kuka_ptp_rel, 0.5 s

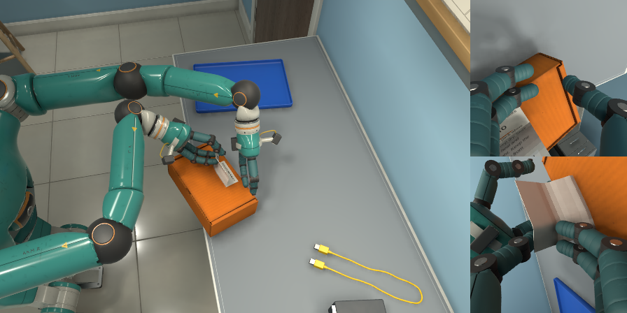R joints 123 16 -69 82 29 -104 -89, 628 113 132, 84 -15 -51, -50 10 -86, 16, tips 0 -17 146, 12 16 147, -12 16 146. L joints 121 38 -65 36 -68 81 -57, 717 45 90, 7 -55 -83, 12 -82 55, 28, tips 0 24 145, 12 -24 147, -12 -18 145. Torso joints 314. Base. Camera 644 -471 991, 3 56 -83, 100 -4 1

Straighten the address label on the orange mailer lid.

R: PTP_REL {A1 -1.80, A2 3.49, A3 0.27, A4 9.98, A5 0.15, A6 -4.05, A7 2.07}
R: GRIP(16.6)
L: PTP_REL {A1 -0.01, A2 0.00, A3 0.01, A4 -0.05, A5 0.01, A6 0.02, A7 -0.06}
L: GRIP(39.9)
L: SET_middle({middle_x 0.0, middle_y -4.8, middle_z 0.3})
